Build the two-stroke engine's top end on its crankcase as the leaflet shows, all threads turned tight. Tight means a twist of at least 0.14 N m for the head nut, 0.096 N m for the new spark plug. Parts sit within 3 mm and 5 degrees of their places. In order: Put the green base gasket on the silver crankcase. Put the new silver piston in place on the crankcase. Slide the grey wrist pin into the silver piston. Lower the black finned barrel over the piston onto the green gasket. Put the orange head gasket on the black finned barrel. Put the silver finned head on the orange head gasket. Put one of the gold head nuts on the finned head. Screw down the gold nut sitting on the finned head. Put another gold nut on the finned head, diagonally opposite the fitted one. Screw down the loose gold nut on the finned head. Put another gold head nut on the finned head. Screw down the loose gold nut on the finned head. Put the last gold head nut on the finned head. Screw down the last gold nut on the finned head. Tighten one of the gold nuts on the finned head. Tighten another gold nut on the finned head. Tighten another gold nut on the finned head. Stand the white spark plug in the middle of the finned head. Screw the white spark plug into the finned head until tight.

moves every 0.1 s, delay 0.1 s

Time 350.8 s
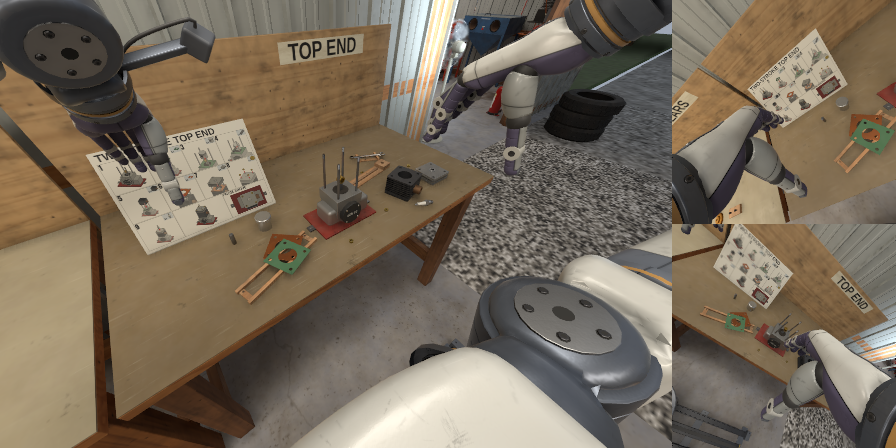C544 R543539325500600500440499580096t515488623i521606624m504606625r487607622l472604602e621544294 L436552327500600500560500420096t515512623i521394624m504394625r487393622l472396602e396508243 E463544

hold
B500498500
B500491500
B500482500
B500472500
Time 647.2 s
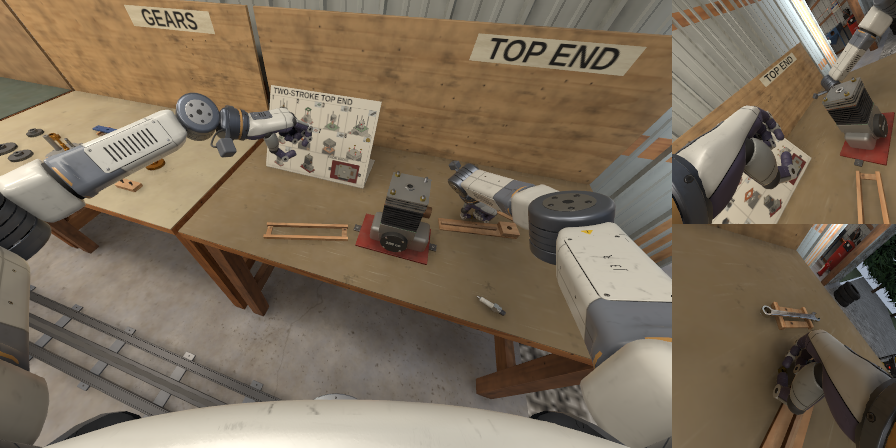C551 R616660386501600500600499509002t518534606i518558608m506543566r490540559l479540553e591576309 L478586377545587522423550461010t518471606i518435608m506456574r490460566l479461559e385562296 E500550

R500478500500498500500m500501499r499501499l500501499
R498474500500493500500
R495476498500486500500e527474490
R492477497500478500500e531472486
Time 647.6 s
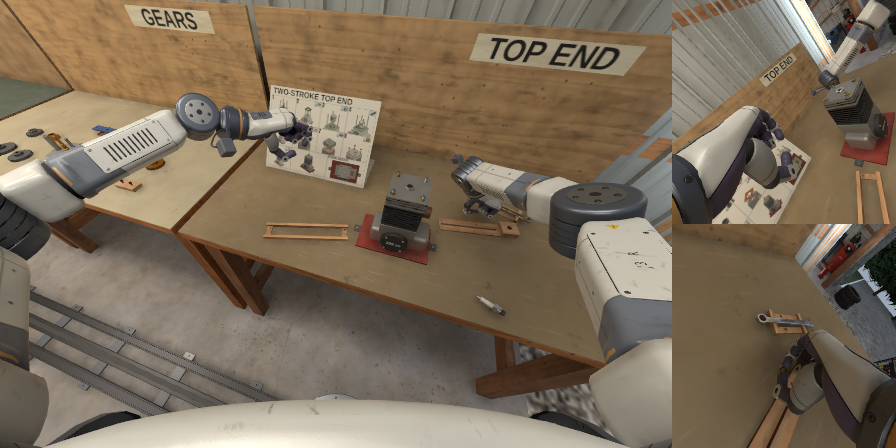C551 R616652386502600500599498513002t518534606i518558608m506544564r490542558l478541552e597569307 L478586377545587522423550461010t518471606i518435608m506456574r490460566l479461559e385562296 E500550

R489475497500472500500
R488471497500469500500
R487469496500467501500
R487468496500467501500
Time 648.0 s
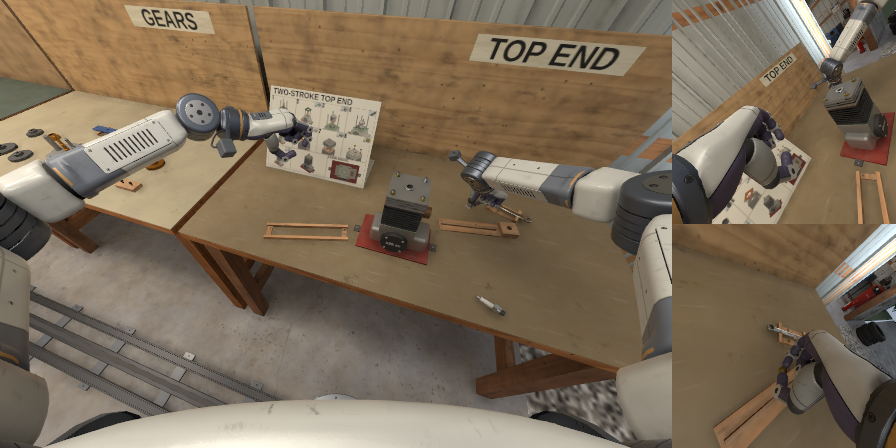C551 R611642385502600501588498547002t518534606i518558608m506544564r490542558l478541552e610559300 L478586377545587522423550461010t518471606i518435608m506456574r490460566l479461559e385562296 E500550

R487468497500467500500e524480477 Le500501500
R487468497500467500500e520480478
R487469497499467501500
R487469497499467501500
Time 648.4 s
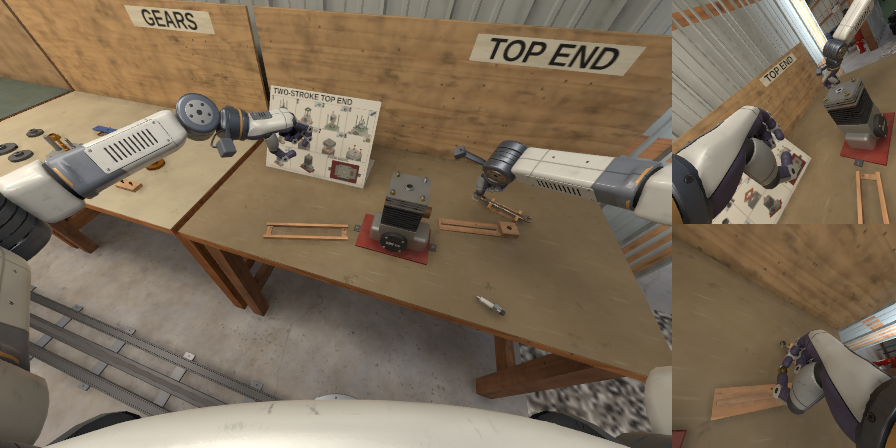C551 R605627384501600502552498586002t518534606i518558608m506544564r490542558l478541552e622549288 L478586377545587522423550461010t518471606i518435608m506456574r490460566l479461559e385562296 E500550

R487469497500466500500
R486470496500466500500
R484472496500466500500
R480476495500466501500
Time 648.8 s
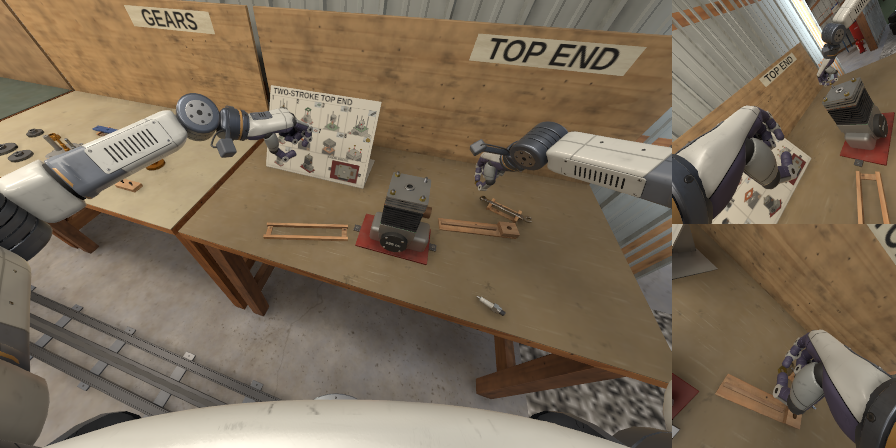C551 R600616382501600501513498599002t518534606i518558608m506544564r490542558l478541552e626546282 L478586377545587522423550461010t518471606i518435608m506456574r490460566l479461559e385562296 E500550

R475481495500466501500e502499496
R472486493500467500500e499501502
R470488493500466500500e497501504
R469489492500466500500
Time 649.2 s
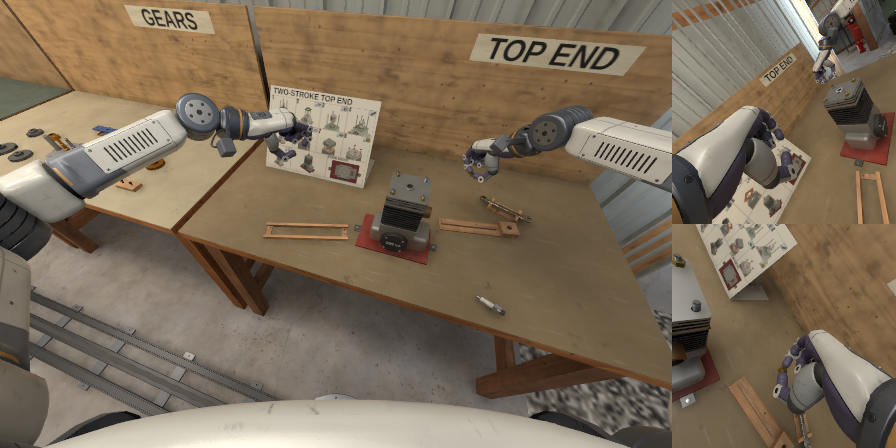C551 R589607380500600502460498592002t518534606i518558608m506544564r490542558l478541552e627546281 L478586377545587522423550461010t518471606i518435608m506456574r490460566l479461559e385562296 E500550

R469489492500466500500
R468489492500466500500
R469489493500466500500
R468489493500466500500
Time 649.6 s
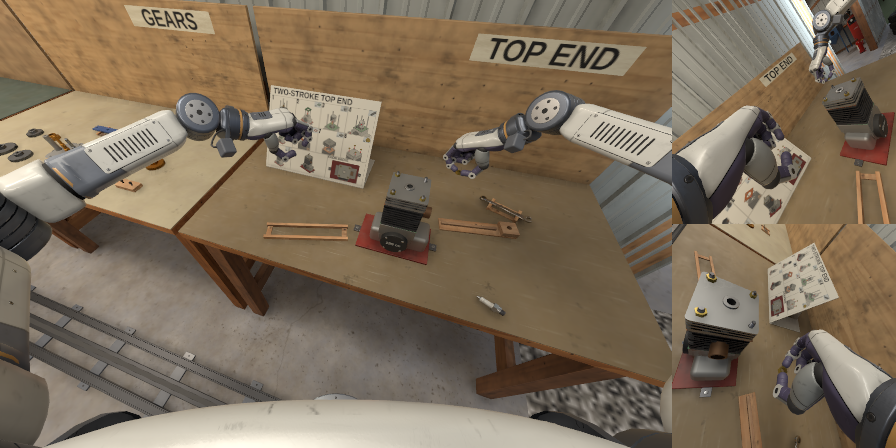C551 R576602376499600501422498563002t518534606i518558608m506544564r490542558l478541552e623548287 L478586377545587522423550461010t518471606i518435608m506456574r490460566l479461559e385562296 E500550

R469489492500466500500e481501523
R470489492499468500500t499502499i501495497r500501500e479499523
R472490493500471500500e479499522
R477493495500475500500e480499519
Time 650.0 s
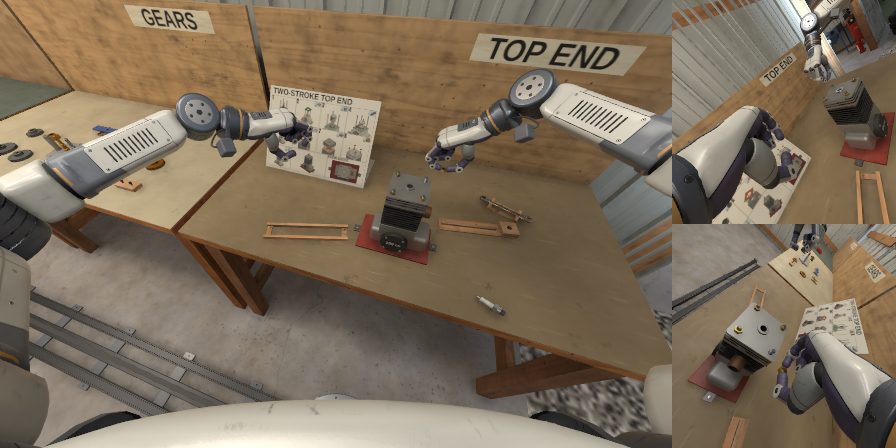C551 R564597373499600500402498521002t518534606i518557608m506544564r490542558l478541552e615548296 L478586377545587522423550461010t518471606i518435608m506456574r490460566l479461559e385562296 E500550

R483498496500481500500
R489505497499488500500
R495512498499494500500
R499512500
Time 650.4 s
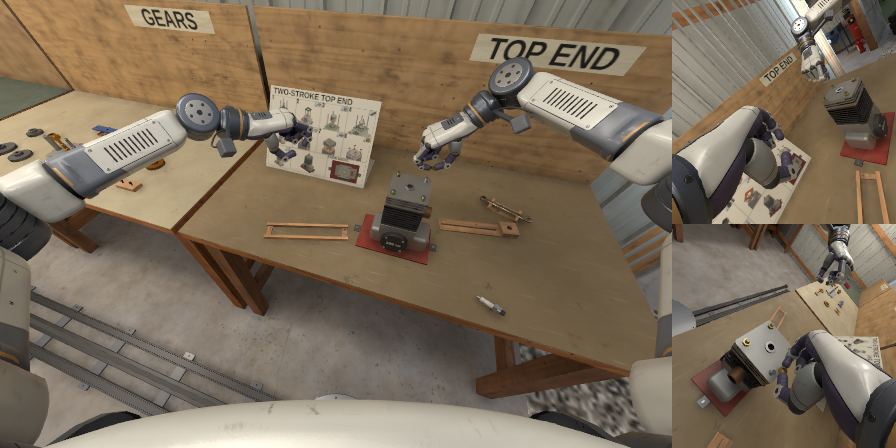C551 R557598371498600500400498497002t517534606i518557608m506544564r490542558l478541552e610550300 L478586377545587522423550461010t518471606i518435608m506456574r490460566l479461559e385562296 E500550

R500507500
R500502500
hold
hold
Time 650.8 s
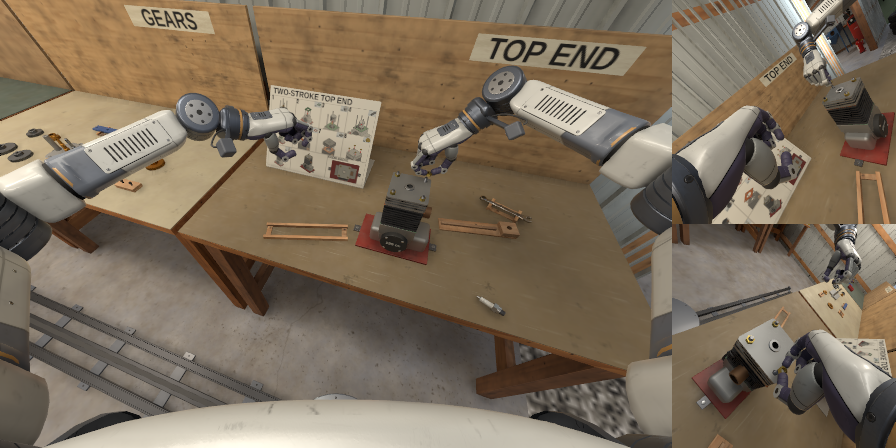C551 R557600371498600500400498496002t517534606i518557608m506544564r490542558l478541552e610550300 L478586377545587522423550461010t518471606i518435608m506456574r490460566l479461559e385562296 E500550

hold
R500502500
R499504500
R499504500
R499504500
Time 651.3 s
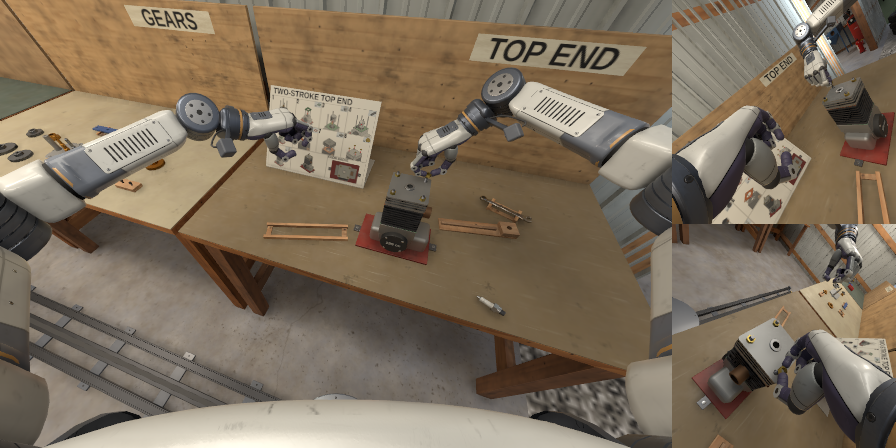C551 R557601371498600500400498497002t517534606i518557608m506544564r490542558l478541552e610551300 L478586377545587522423550461010t518471606i518435608m506456574r490460566l479461559e385562296 E500550

hold
hold
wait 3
R500501500
R499502499
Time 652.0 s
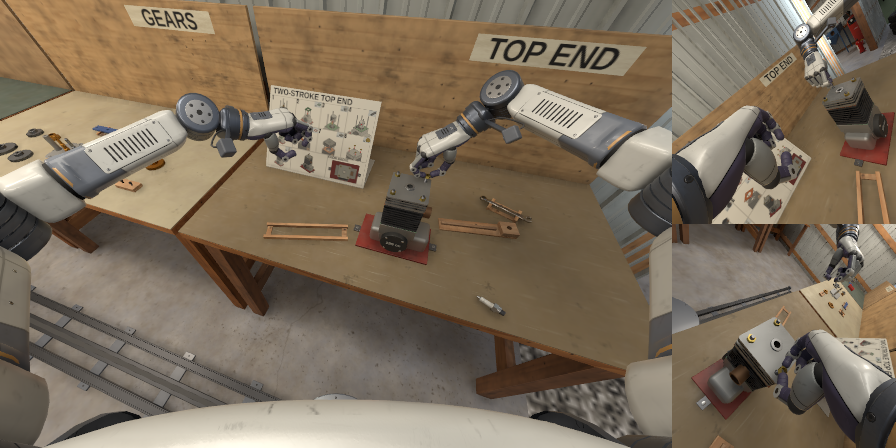C551 R557602371498600500400498496002t517534606i518557608m506544564r490542558l478541552e610551300 L478586377545587522423550461010t518471606i518435608m506456574r490460566l479461559e385562296 E500550

R499503499
R500504500
R500504500
R500503500
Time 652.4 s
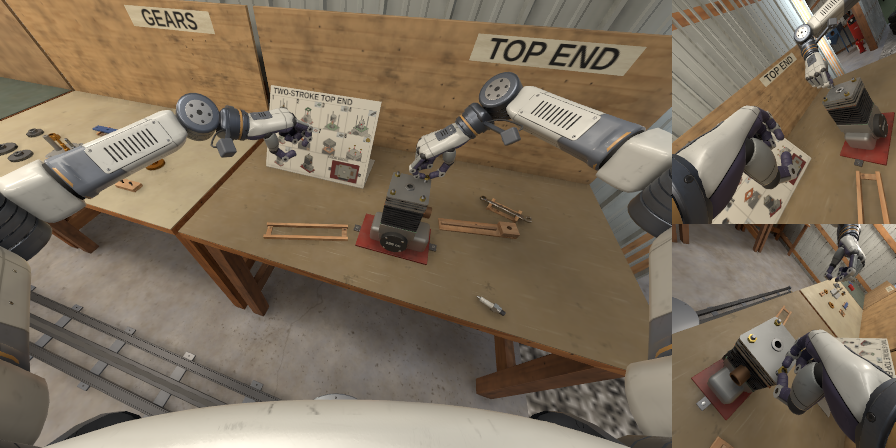C551 R557603371498600500400498497002t517534606i518557608m506544564r490542558l478541552e610552300 L478586377545587522423550461010t518471606i518435608m506456574r490460566l479461559e385562296 E500550

hold
hold
hold
hold
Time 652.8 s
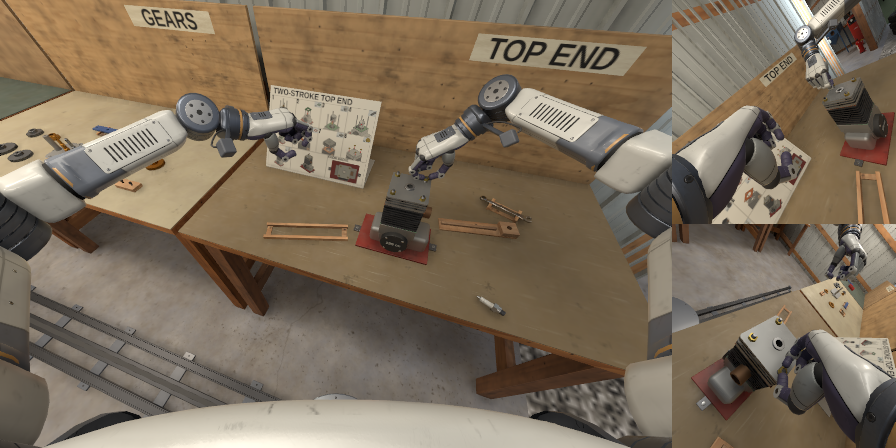C551 R557604371498600500400498497002t517534606i518557608m506544564r490542558l478541552e610552300 L478586377545587522423550461010t518471606i518435608m506456574r490460566l479461559e385562296 E500550

hold
R500501500
R500502500t500501499i501496498
Rt500501500i500499500
Rt500499500i500501500
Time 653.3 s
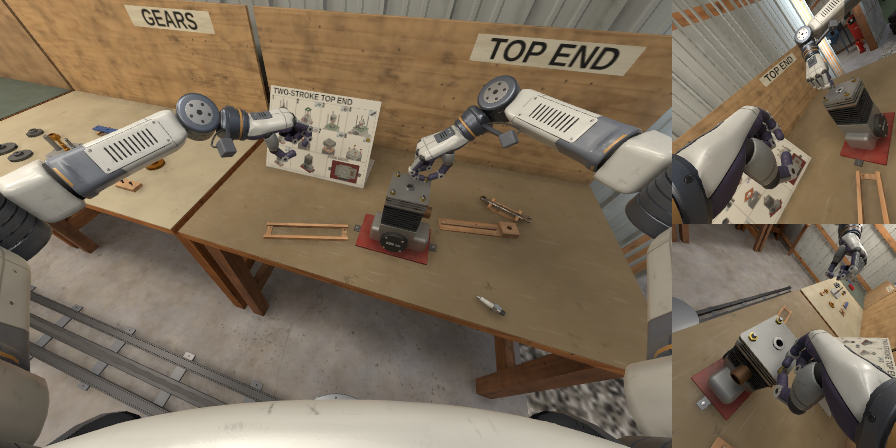C551 R556604371498600500400498497003t517533606i519558608m506544564r490542558l478541552e610552300 L478586377545587522423550461010t518471606i518435608m506456574r490460566l479461559e385562296 E500550

Rt500496501i499503500
Rt500494501i499505500
Rt500494500i499508500m500499504r500498503l500500502
Rt500498499i499505500m500500506r500498504l500500503
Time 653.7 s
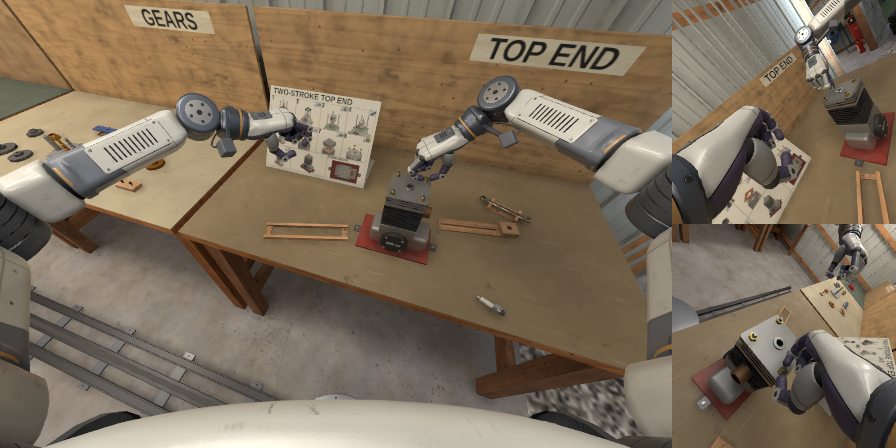C551 R557604371498600500400498497011t517528607i518563608m506544565r490542558l478541552e610552300 L478586377545587522423550461010t518471606i518435608m506456574r490460566l479461559e385562296 E500550

Rm500500506r500499503l500499504
Rm500500506r500500502l501498505
R501500500500500499500r500500502l501498503
R502501500500500498500m500500502r500500502l501499503
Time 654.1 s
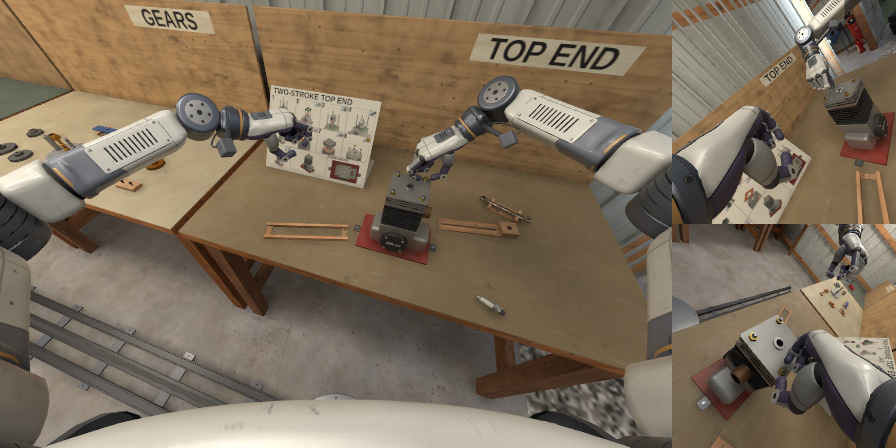C551 R557604371499600500400499497012t517528606i517566608m506543573r490541562l479539558e610552300 L478586377545587522423550461010t518471606i518435608m506456574r490460566l479461559e385562296 E500550

Rm500500501r500500502
Rr500500502
Rr500500502
Rr500500502
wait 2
Rt500505500i501495500
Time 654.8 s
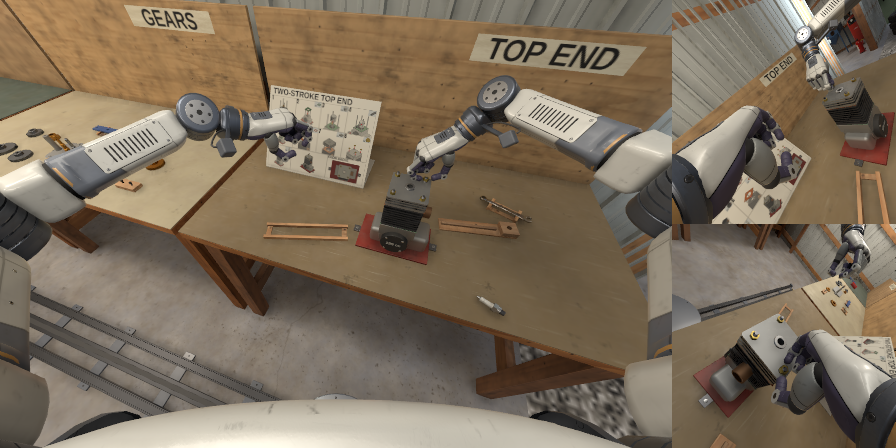C551 R557605371500600500400500497012t517528606i517566608m506543574r490540566l479539559e610552300 L478586377545587522423550461010t518471606i518435608m506456574r490460566l479461559e385562296 E500550

hold
Ri501495500
Rt500502500i500495500
Ri500495500
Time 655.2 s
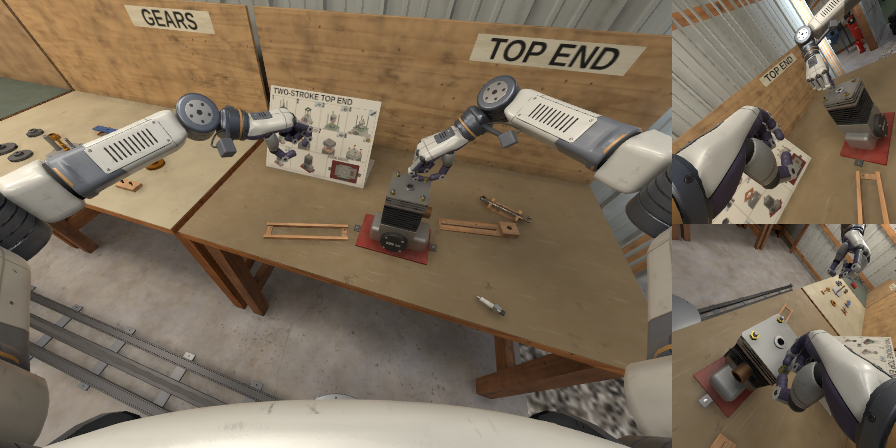C551 R557605371500600500400500497005t517532606i518561608m506543574r490540566l479539559e610552300 L478586377545587522423550461010t518471606i518435608m506456574r490460566l479461559e385562296 E500550

Rt500502500i500500499
Rt500503500
Rt500500499i500497499
Rt501502498i501493498m500500499r500500499l500500499
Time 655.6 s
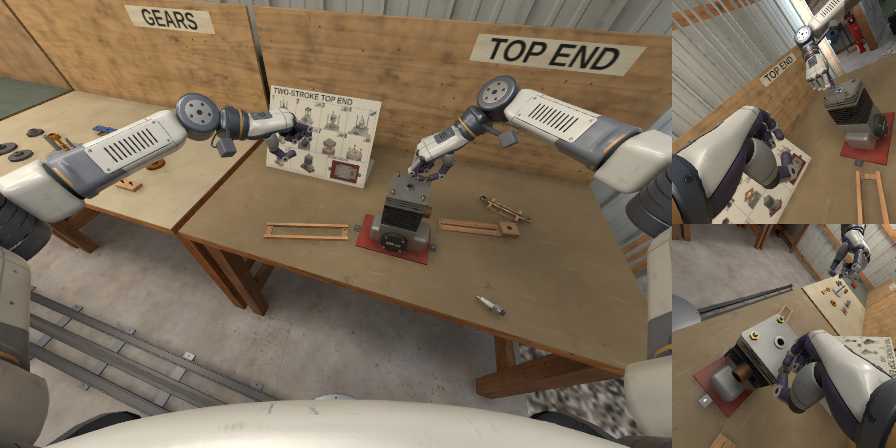C551 R557605371500600500400500497002t517534606i518560608m506543574r490540566l479539559e610552300 L478586377545587522423550461010t518471606i518435608m506456574r490460566l479461559e385562296 E500550

Rt501504497i502491496m500500497r500500497l500500497
R501500500500512500500t501506497i502491495l501500497
R503500500500535500500t501507497i502491495m500500497r500500497e524489478
R503500500501548500500m500500497r500500497l501501498 Le500499500
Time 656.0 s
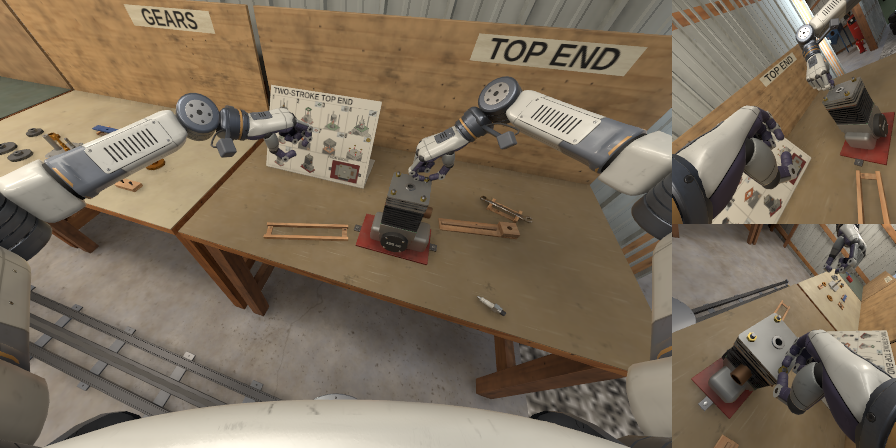C551 R557604371501600499402501517002t518534605i519558608m506543571r490540563l479539557e614550296 L478586377545587522423550461010t518471606i518435608m506456574r490460566l479461559e386562296 E500550

R503500499501548500500m500500497l500500498
R503500499500543500500m500500497r500500497l500500498
R502501499500540500500m500500497l500500498e508478487
R502501499501538501500m500500497r500501497l500501498
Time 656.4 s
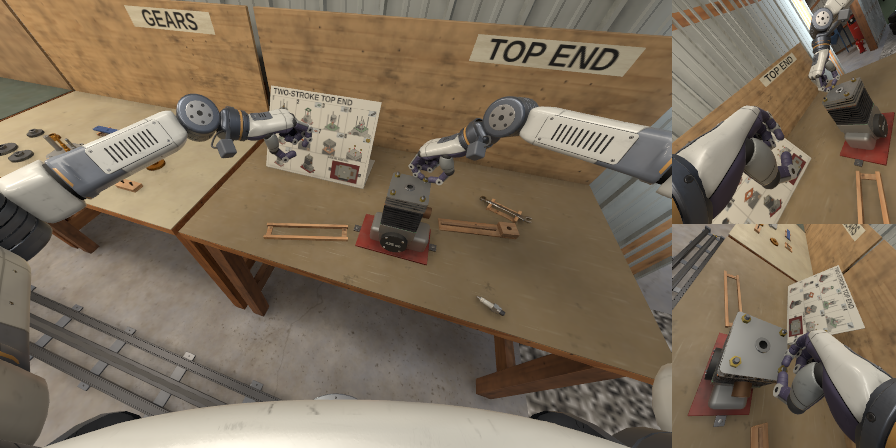C551 R558605371501600499426501567001t518535605i519558608m506544567r490540560l479539554e620545290 L478586377545587522423550461010t518471606i518435608m506456574r490460566l479461559e385562296 E500550

R502501498501536501500
R501501498500537500500m500501497r500501498l500501498e499496500
R501501498499540500500e497506505
R501501498500543500500
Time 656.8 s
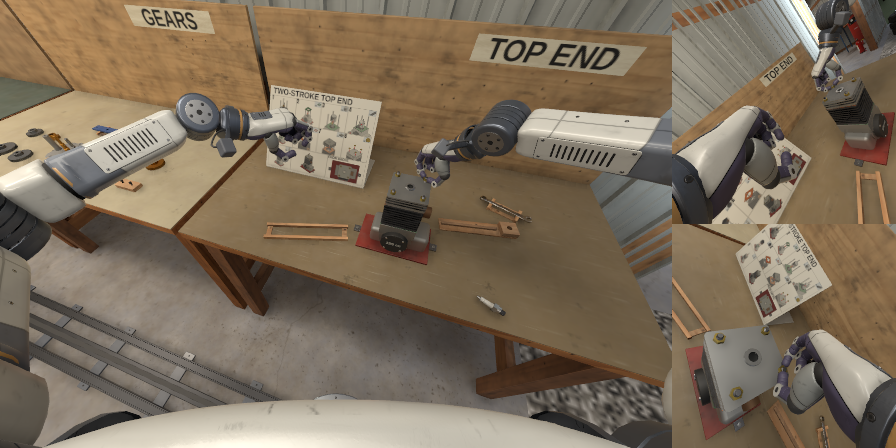C551 R558604371500600500470500595002t518535605i519558608m506544564r490541558l478541552e621538288 L478586377545587522423550461010t518471606i518435608m506456574r490460566l479461559e385562296 E500550

R501501498500548500500m500501499r500501499l500501499
R500501498500554500500
R500501499500558500500e463494533
R500501499500560499500t500506498r499501499
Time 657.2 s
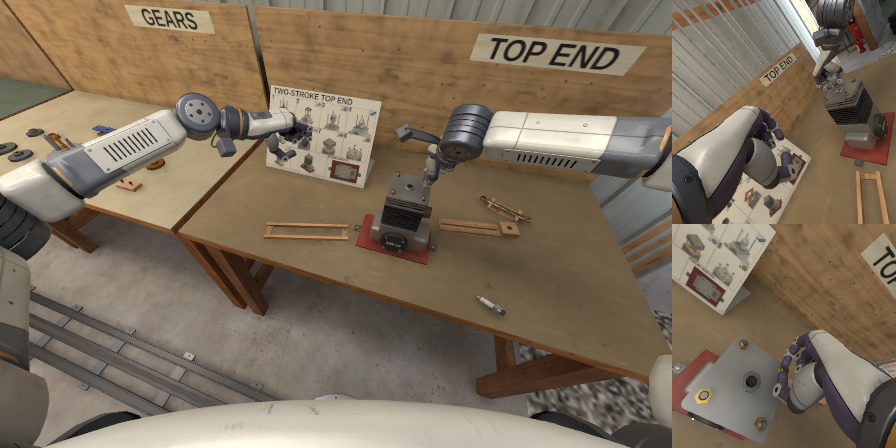C551 R558604370499600500538500592002t518535605i519558608m506545563r490542556l478542551e615539294 L478586377545587522423550461010t518471606i518435608m506456574r490460566l479461559e385562296 E500550

R500500499499560499500
R500501499499559500500e457505529
R499501500500560500500e455504526
R499501500500559500500e453495522
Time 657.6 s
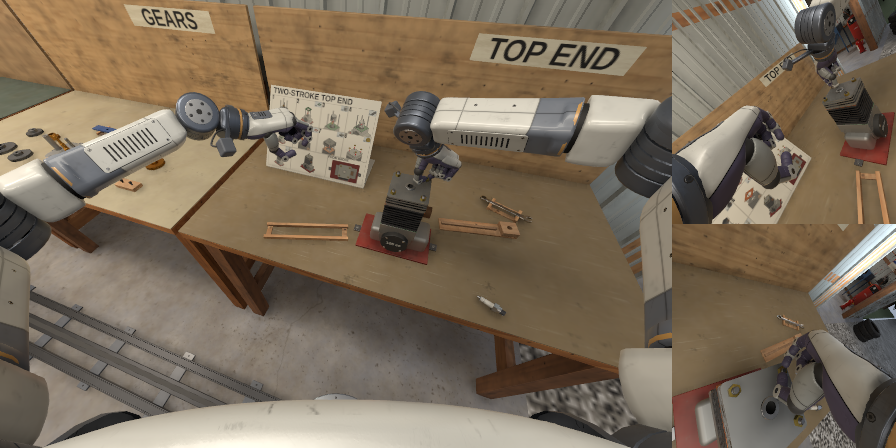C551 R558604370500600501597500523003t518534606i520557608m506545562r490543556l478542551e594539310 L478586377545587523423550461010t518471606i518435608m506456574r490460566l479461559e385562296 E500550

R499501500499559500500e452491518
R499501501499559500500e456496514
R500501501500552501500e468505511
R500501501500541501500e476505507
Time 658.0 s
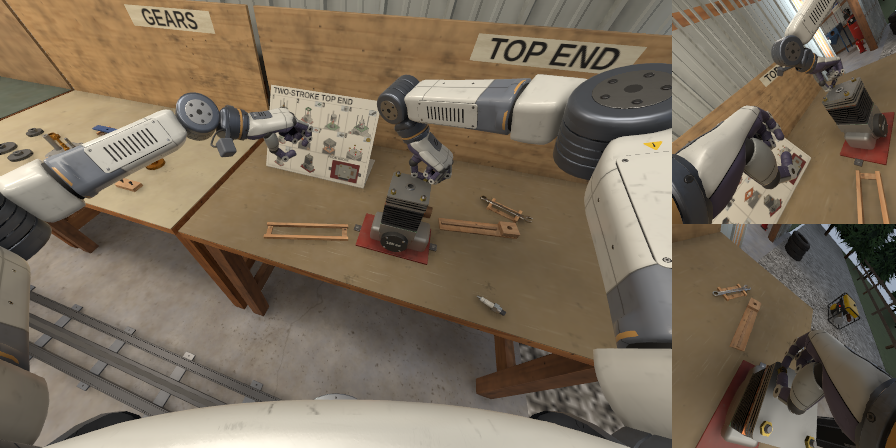C551 R557605370501600500584499446003t518534606i519557608m506545562r490543556l478542551e577538316 L478586377545587523423550461010t518471606i518435608m506456574r490460566l479461559e386562296 E500550

R500501501500533501500
R500501501500531501500e484505504
R501501502500523501500t501503498i500496498e486498501
Rt500499500i500501500
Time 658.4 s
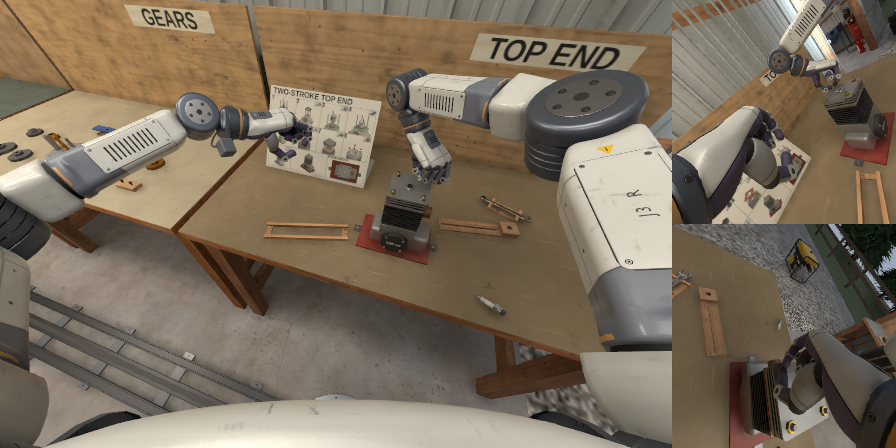C551 R557605370501600500555499417003t517534606i519557608m506545562r490543556l478542551e570539317 L478586377545587522423550461010t518471606i518435608m506456574r490460566l479461559e385562296 E500550

R501501501501503501500t500497501i500502500
Rt500495501i500505500
Rt500494500i499508500m500499503r500499502l500499502
Ri499506500m500498507r500499504l500499503
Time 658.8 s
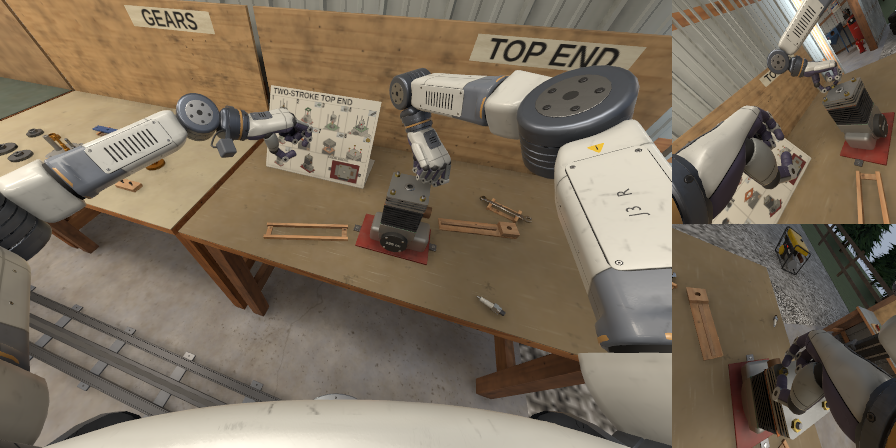C551 R557605370500600500553500415008t517530607i519561608m506545563r490543556l478542551e569538317 L478586377545587522423550461010t518471606i518435608m506456574r490460566l479461559e385562296 E500550

Rt500500499m500498507r501497505l501498506
Ri499500500m500499507r500499506l500499504
R500499500500485500500m500500505r500500504l500500502
R501497500500463500500r500501503l500500502
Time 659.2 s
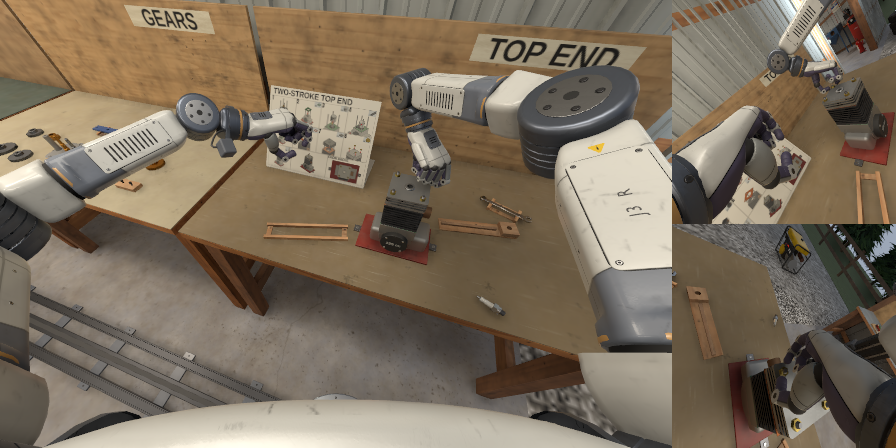C551 R557605370500600500554500416011t517528606i518565608m506543571r490540562l478540556e570538317 L478586377545587522423550461010t518471606i518435608m506456574r490460566l479461559e385562296 E500550

R502496499500446500500m500501502r500500502e517470490
R502497499500440500500r500500502e521468487
R502499499499441499500m500500501l501500501
R501501499499441500500r500500501l501500501e539488483
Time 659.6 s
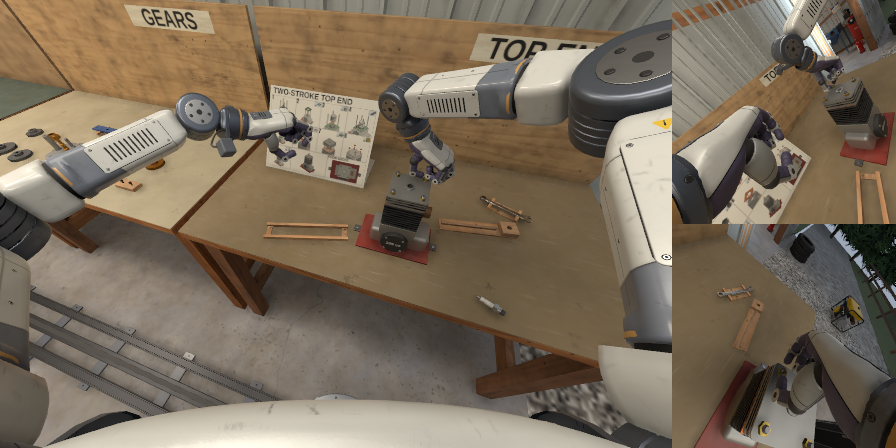C551 R558603370500600500599500486011t517529606i518565608m506544574r490541565l478540558e579526312 L478586377545587522423550461010t518471606i518435608m506456574r490460566l479461559e385562296 E500550

R501501500500441500500e550500481
R502501501500441501500l500499501
R501500501500441500500e551506474
R500500501500441500500
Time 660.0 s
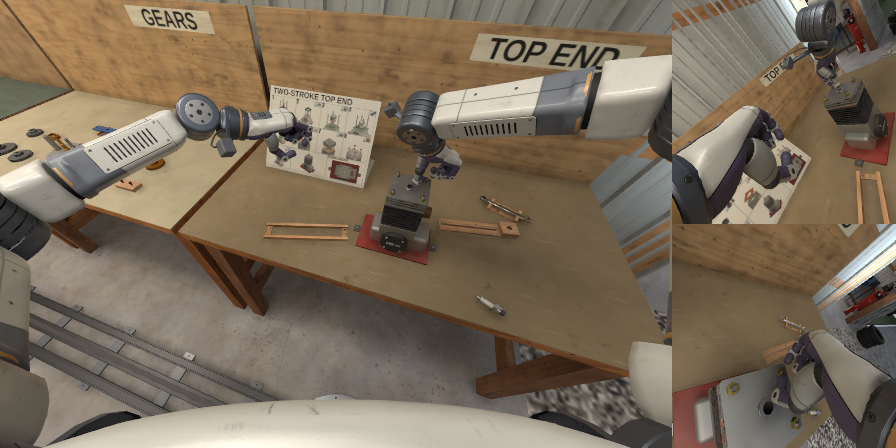C551 R558604370500600499576501565010t517529606i518565608m506543574r490541566l478539559e598526303 L478586377545587522423550461010t518471606i518435608m506456574r490460566l479461559e385562296 E500550

R500500501500440501500
R501500501500440501500
R501501501501446501500e532509473
R501501501501454501500
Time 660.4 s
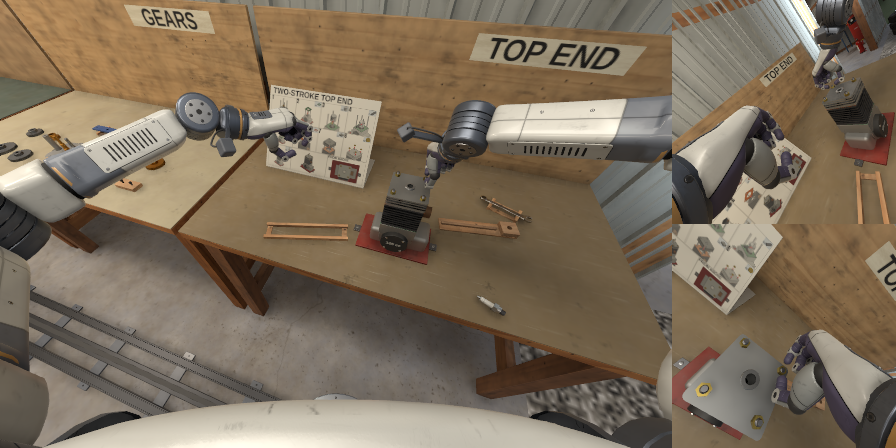C551 R558604370501600499504501600010t517529606i518565608m506543574r490541566l478539559e615531291 L478586377545587522423550461010t518471606i518435608m506456574r490460566l479461559e385562296 E500550

R500500502500460501500
R500500502500462501500
R500500503500464500500e509520496
R500501502501465500500e507530500
